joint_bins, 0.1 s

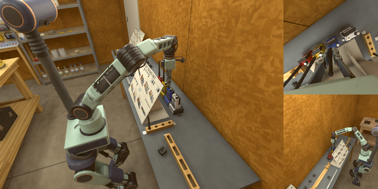R joints -157 -46 -117 79 -41 79 58, 568 134 1020, 0 0 -100, -30 -95 1, 13. Torso joints 329. Base. Camera 184 -639 1590, 19 77 -61, 95 -30 -9

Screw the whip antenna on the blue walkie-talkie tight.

128 127 129 127 127 129 172 0 128 128 128 128
